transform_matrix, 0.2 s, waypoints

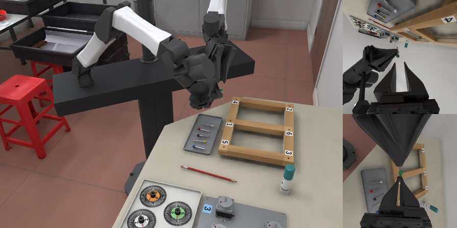R 447 121 132, 7 62 -78, 68 54 50, 4. L 401 146 158, 96 -11 -27, 2 94 -33, 22. Camera 1215 -276 703, -77 22 -60, 32 95 -5
right matrix: -0.732 0.678 0.069 0.447 0.562 0.544 0.623 0.121 0.385 0.495 -0.779 0.132; gripper: 0.004
left matrix: -0.291 0.017 0.957 0.401 -0.309 0.945 -0.110 0.146 -0.905 -0.327 -0.270 0.158; gripper: 0.022

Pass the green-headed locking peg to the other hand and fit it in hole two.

right gripper: 0.000
left matrix: -0.291 0.017 0.957 0.401 -0.309 0.945 -0.111 0.145 -0.906 -0.328 -0.269 0.158
